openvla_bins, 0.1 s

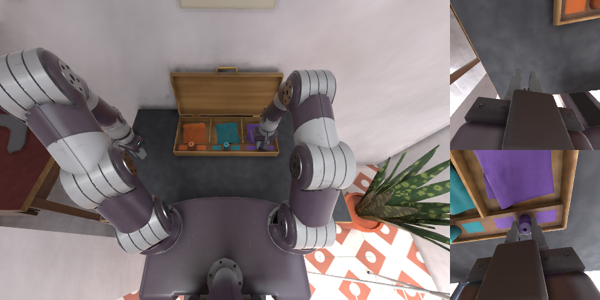R 179 -24 844, 0 50 87, 100 -2 1, 26. L -355 17 712, 0 51 86, 94 30 -18, 19. Base. Head 0 60. Camera 1577, 0 -50 -87

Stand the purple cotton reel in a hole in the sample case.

128 129 129 128 128 128 0 128 128 128 128 128 128 53 128 128 128 128 128
